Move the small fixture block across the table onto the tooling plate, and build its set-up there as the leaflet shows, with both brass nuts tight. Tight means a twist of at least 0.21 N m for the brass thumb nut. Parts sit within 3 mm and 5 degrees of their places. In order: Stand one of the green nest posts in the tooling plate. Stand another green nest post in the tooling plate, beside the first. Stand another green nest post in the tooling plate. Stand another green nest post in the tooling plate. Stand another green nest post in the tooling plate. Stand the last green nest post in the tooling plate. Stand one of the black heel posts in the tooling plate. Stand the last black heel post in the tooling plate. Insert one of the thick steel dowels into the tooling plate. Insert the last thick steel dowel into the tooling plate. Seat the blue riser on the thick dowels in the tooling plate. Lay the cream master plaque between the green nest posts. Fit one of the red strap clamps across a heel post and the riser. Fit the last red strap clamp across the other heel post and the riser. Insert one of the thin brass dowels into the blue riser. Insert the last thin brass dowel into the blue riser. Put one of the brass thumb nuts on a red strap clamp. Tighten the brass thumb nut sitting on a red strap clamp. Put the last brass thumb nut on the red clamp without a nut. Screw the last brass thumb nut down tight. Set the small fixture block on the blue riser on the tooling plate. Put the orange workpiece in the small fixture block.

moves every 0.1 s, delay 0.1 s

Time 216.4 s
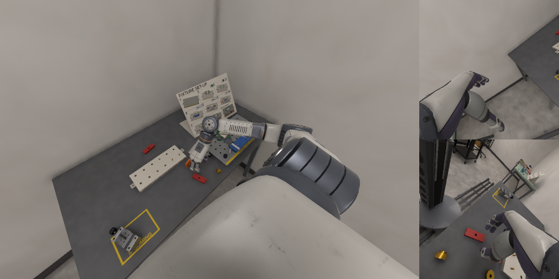C551 R486655338500600500443500418042t515518624i524575625m506575625r490540566l478539560e574599336 L358560192500600500571500430096t515512623i521394624m504394625r487393622l472396602e406573130 E455550

R495538491
R499535498499499500500
R501526500
R501514500
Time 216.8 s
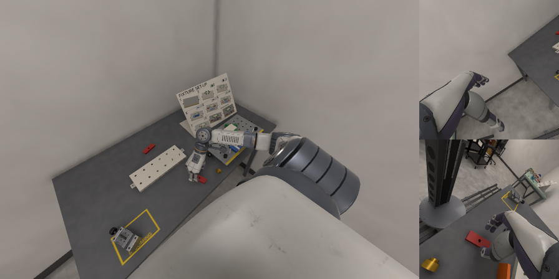C551 R484667333500600500453500412042t515518624i524575625m506575625r490540566l478539560e568606333 L358561192500600500571500430096t515512623i521394624m504394625r487393622l472396602e406573130 E455550

hold
hold
R500500501
R500500501
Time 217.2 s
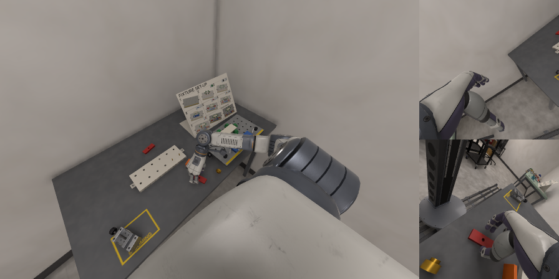C551 R484672333500600500453500412042t515518624i524575625m506575625r490540566l478539560e567608332 L358560192500600500571500430096t515512623i521394624m504394625r487393622l472396602e406573130 E455550

hold
hold
R500505501
R500511502501499500500
R500515501
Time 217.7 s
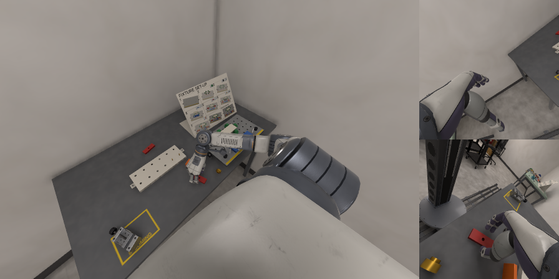C551 R484673333500600500453500412042t515518624i524575625m506575625r490540566l478539560e567608332 L358560192500600500571500430096t515512623i521394624m504394625r487393622l472396602e406573130 E455550

R500513500
R500508500
R500503500
hold
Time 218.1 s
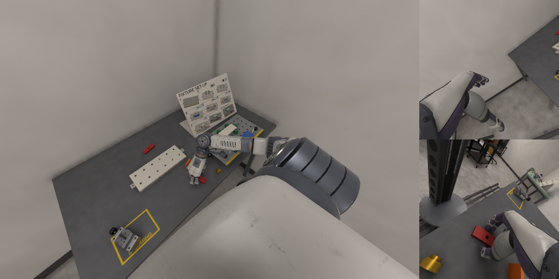C551 R484677333500600501453501412042t515518624i524575625m506575625r490540566l478539560e566610331 L358560192500600500571500430096t515512623i521394624m504394625r487393622l472396602e406573130 E455550

Rt500505500i500495500m500496500
hold
Rt500505500i500495500m500496500
Rt500504500i500495500m500496500
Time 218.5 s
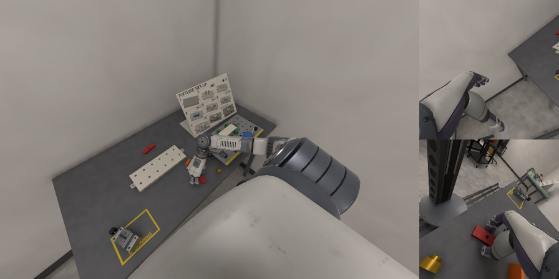C551 R484678333500600501453501412035t515522624i524571625m506572625r490540566l478539560e566610331 L358560192500600500571500430096t515512623i521394624m504394625r487393622l472396602e406573130 E455550

Rt500504500i500495500m500496500
Rt500504500i500498500m500496500
Rt500504500i500501500m500496500
Rt500499500m500496500
Rt500504499i500496499m500498499r500500499l501500499
